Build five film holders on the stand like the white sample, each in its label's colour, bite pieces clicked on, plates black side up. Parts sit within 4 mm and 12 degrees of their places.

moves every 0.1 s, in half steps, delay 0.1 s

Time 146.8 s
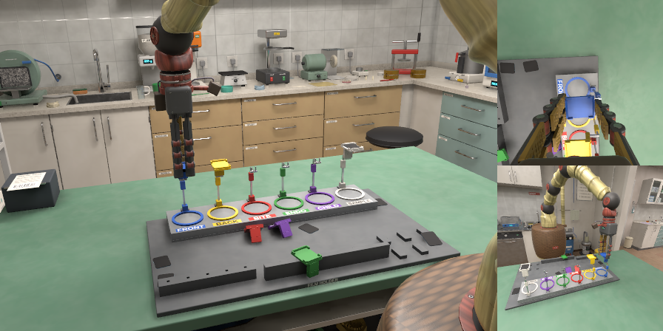C520 R459580477497600506474494596047e516462400

hold
R504522501
R506508500
R504496498
R506486497
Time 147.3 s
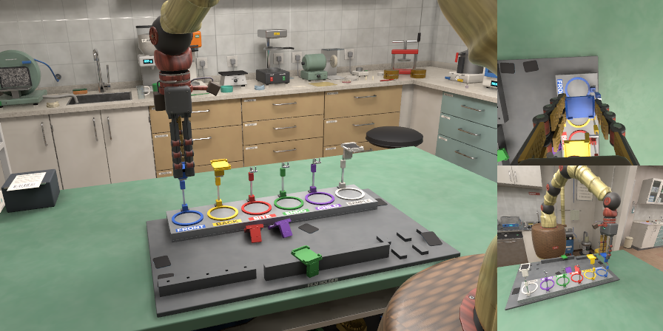C520 R458580478498600504474496596047e516463400

R507484496
hold
hold
hold
hold
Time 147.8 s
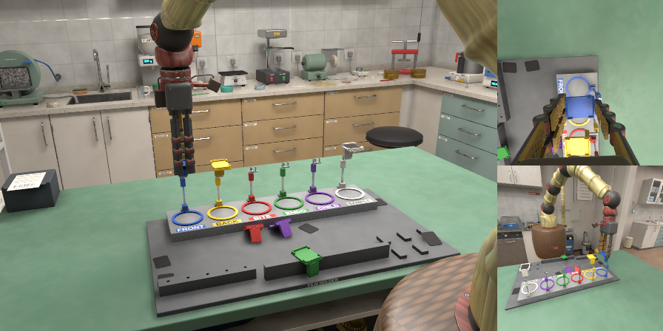C520 R459578477498600504474495596047e517461399

R501498499
hold
hold
hold
R507504493504500501500
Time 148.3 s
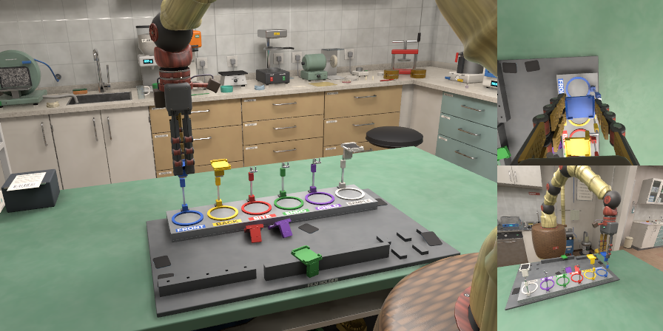C520 R459579477498600504474495596047e517461399

R507510487509500503510
R507508487507500501509
hold
hold
hold
